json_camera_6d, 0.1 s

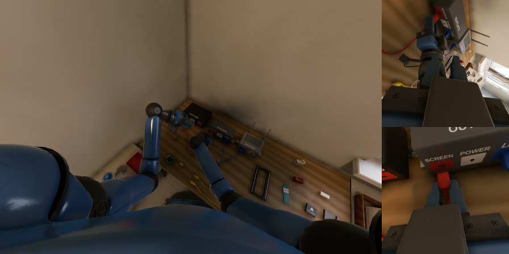R 126 66 883, 44 -8 90, 81 48 -35, 19. L 0 -11 716, 75 28 59, 64 -53 -56, 23. Base. Camera 789, 0 -59 -81
{"right": {"position": [0.126, 0.066, 0.883], "rotation": [0.396, -0.876, -0.275, 0.807, 0.475, -0.350], "gripper": 0.019}, "left": {"position": [0.000, -0.011, 0.716], "rotation": [-0.158, -0.797, 0.583, 0.637, -0.533, -0.557], "gripper": 0.023}, "base": [0.000, 0.000, 0.000]}

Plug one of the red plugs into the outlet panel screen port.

{"right": {"position": [0.126, 0.066, 0.884], "rotation": [0.396, -0.876, -0.275, 0.808, 0.475, -0.349], "gripper": 0.000}, "left": {"position": [0.000, -0.011, 0.716], "rotation": [-0.160, -0.797, 0.582, 0.635, -0.534, -0.557], "gripper": 0.023}, "base": [0.000, 0.000, 0.000]}
